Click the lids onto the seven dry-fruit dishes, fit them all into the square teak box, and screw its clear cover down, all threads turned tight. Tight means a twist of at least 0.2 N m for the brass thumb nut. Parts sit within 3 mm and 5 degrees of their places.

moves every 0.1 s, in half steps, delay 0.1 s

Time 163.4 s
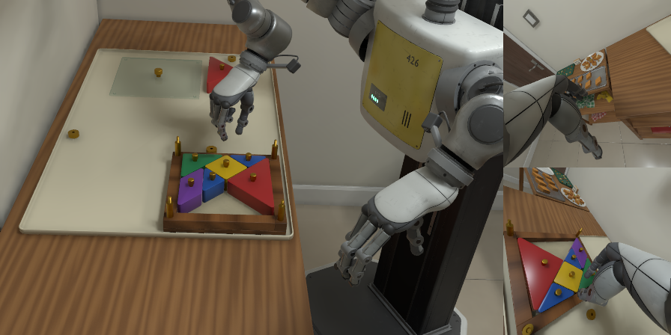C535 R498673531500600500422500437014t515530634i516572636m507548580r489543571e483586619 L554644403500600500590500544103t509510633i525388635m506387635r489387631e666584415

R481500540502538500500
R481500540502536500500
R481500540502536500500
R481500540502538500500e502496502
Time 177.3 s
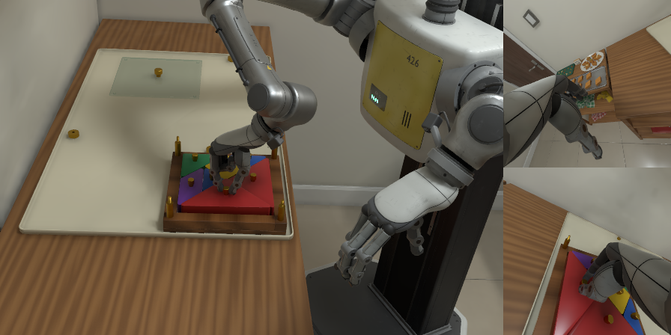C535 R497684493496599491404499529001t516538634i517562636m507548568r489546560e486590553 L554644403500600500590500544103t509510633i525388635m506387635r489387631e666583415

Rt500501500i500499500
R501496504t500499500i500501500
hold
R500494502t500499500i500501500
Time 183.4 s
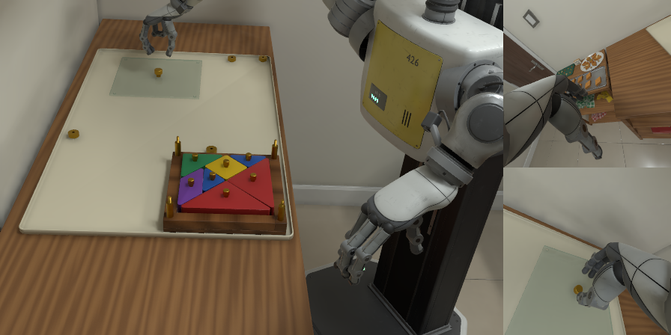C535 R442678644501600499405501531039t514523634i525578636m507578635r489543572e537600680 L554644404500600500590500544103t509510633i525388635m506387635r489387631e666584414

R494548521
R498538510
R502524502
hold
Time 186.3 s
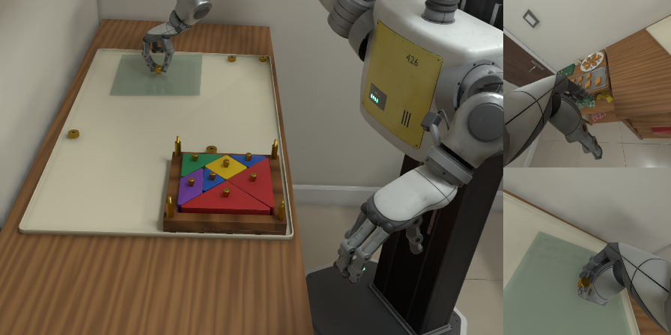C535 R441692648500600500405500531015t516533633i526564636m507563635r489544568e531599678 L554644404500600500590500544103t509510633i525388635m506387635r489387631e666584414

Rt503529489i497482493m499488494r500501497
R502486498t503530489i496481493m499487494r500501497
R502468498t503530489r500501497
R505450493t503529489m500489495r500501497
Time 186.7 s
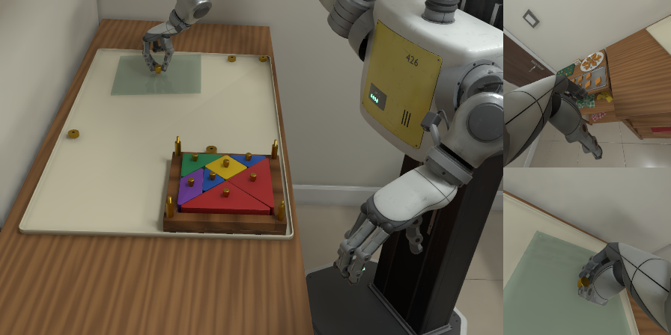C535 R441691648500600500405500531013t516534634i527564636m506562634r489544564e532599678 L554644404500600500590500544103t509510633i525388635m506387635r489387631e666584414

R509438483t503529488
R513434472t503529489i496480492r500501499
R519438459t503529489r500501499
R523444445t503529489
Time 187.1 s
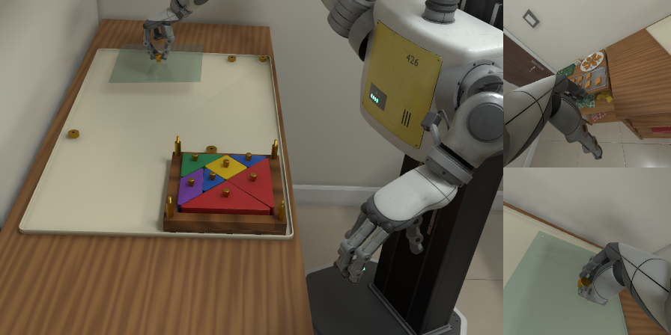C535 R442679644500600500405500531013t516534634i527565636m506562635r489545561e537599680 L554644404500600500590500544103t509510633i525388635m506387635r489387631e666584414

R527452434t503529489
R533462422t503529489
R536470417t503529489
R537478411t503529489
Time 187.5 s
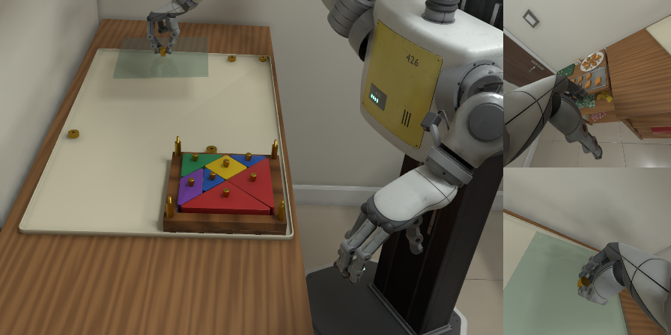C535 R448670630499600500405500531013t516534634i528564636m506562634r489546560e536598679 L554644404500600500590500544103t509510633i525388635m506387635r489387631e666584414

R538484407500500502500t503529488i494480491
R538490403t503529488
R541494401t503529488
R543496400t503529488m500490495e426474447
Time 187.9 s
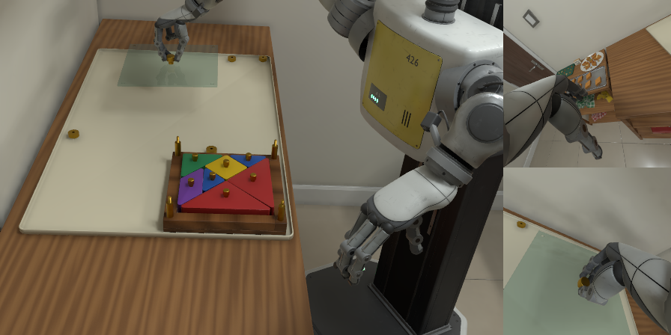C535 R456667610498600500405498532013t516534634i525565636m506562634r489546560e526595674 L554644404500600500590500544103t509510633i525388635m506387635r489387631e666584414

R543496398498500500500t502529488e423468437
R541494397t502529488e419466424
R543496400t502529488i497478491e419468414
R543496400t502529489e421470404
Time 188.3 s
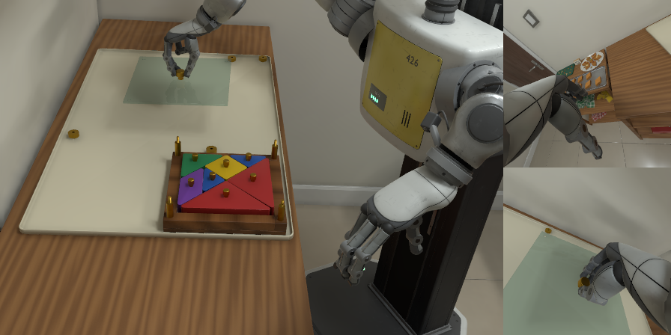C535 R464667588498600499405498532013t516534634i525565636m505562634r489546560e510589661 L554644403500600500590500544103t509510633i525388635m506387635r489387631e666584415

R541496399498498500500t502529489e426474395
R543496400t502529489m501490496e432478385
R542496402t502529489e441480379
R542496402500500502500t502529489e448484372
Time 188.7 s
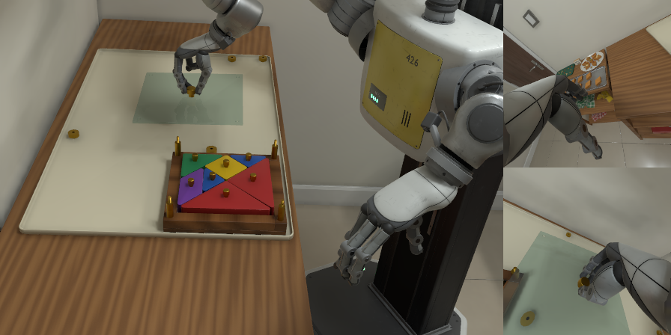C535 R473667566498600499405498531013t516534634i526565636m506562635r489546560e493583638 L554644403500600500590500544103t509510633i525388635m506387635r489387631e666584415

R541496401t502529488e457488369
R541498401t502529488m499490495e466494373
R540498403t501529488e478496377
R539498409t501529488e489498385
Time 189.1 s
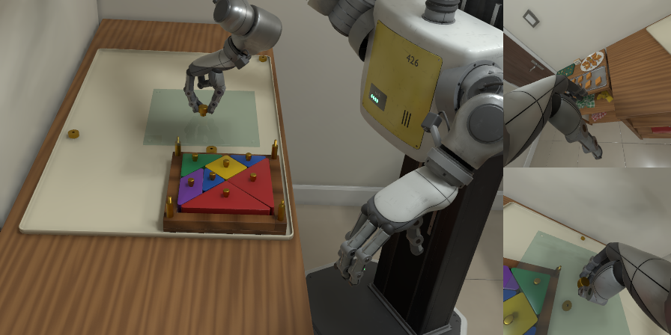C535 R482667544497600499405497531013t516534634i526564636m507562635r489546560e483580609 L554644403500600500590500544103t509510633i525388635m506387635r489387631e666583415

R539498413t501529489e495502392
R536500419498498502500t501529489e500506401
R533502422t501529489e505508410
R530504428t501529489m500491496e508510416
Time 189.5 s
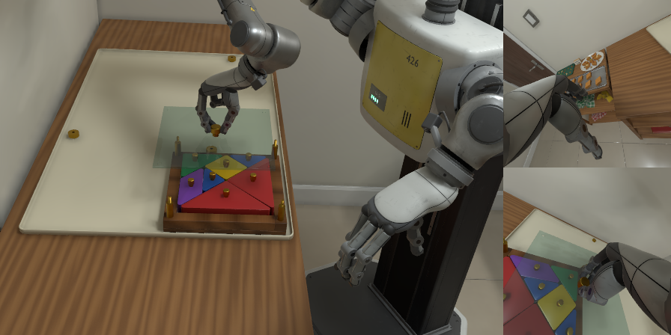C535 R490667524496600499405497531013t516534634i526564636m506562635r489546560e482580584 L554644403500600500590500544103t509510633i525388635m506387635r489387631e666583415

R527508435t501529489e510512425
R522512451t501529489e507514442
R515516472t501529489e504516464
R506512491t501529489e501512482
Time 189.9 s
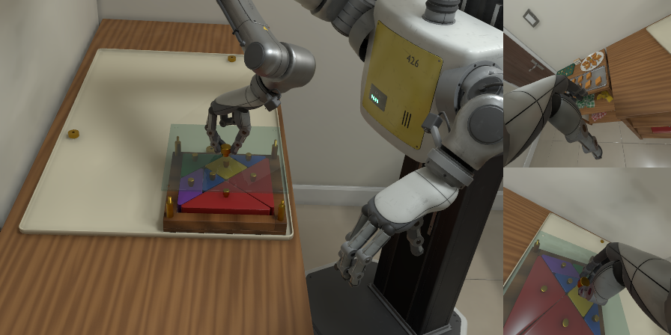C535 R496670509496600499405496531013t516534634i526564636m506562635r489546560e484583567 L554644403500600500590500544103t509510633i525388635m506387635r489387631e666584415

R502504500t501529489e499506494
R502498502498500500500t501529489e498502500
Rt501529489e500502500
Rt501529489
